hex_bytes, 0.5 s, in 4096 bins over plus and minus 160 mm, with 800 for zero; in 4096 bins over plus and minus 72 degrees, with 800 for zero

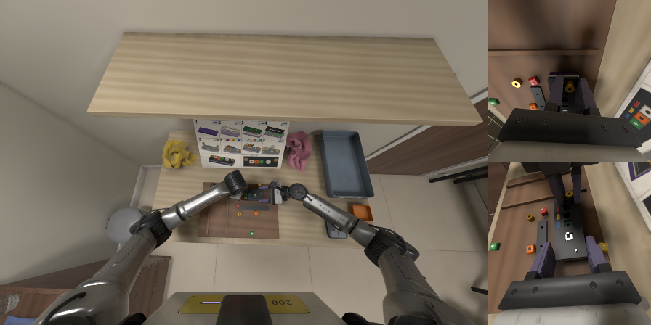R 88 791 139, -87 50 3, 3 0 100, 52. L -33 784 153, 0 100 0, 22 0 98, 23. Base. Head 0 69. Camera 833, 0 93 36, 100 0 0

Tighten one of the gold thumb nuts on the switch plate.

8008008008008008008897FD8077FB800800800E7D800800800800800
